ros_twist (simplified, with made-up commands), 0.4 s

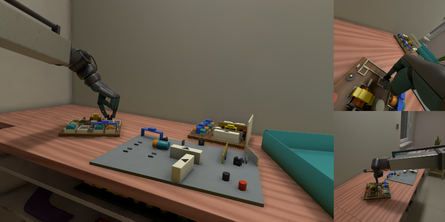R 797 -186 63, 0 0 -100, 22 -98 0, 0, tips 15 35 122, 16 63 122, 7 33 70, -8 29 64, -17 31 57. Base. Camera -6 -466 244, 98 7 -18, 8 -99 6

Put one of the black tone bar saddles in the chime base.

twist: {linear: {x: -0.001, y: 0.002, z: -0.030}, angular: {x: 0.02, y: -0.01, z: 0.02}}
gripper: {position: 0.000}
thumb: {thumb_x: 0.000, thumb_y: 0.000, thumb_z: 0.000}
index: {index_x: 0.000, index_y: 0.000, index_z: 0.000}
middle: {middle_x: 0.000, middle_y: 0.000, middle_z: 0.000}
ring: {ring_x: 0.000, ring_y: 0.000, ring_z: 0.000}
little: {little_x: 0.000, little_y: 0.000, little_z: 0.000}
cmd_vel: {linear: {x: 0.000, y: 0.000}, angular: {z: 0.000}}
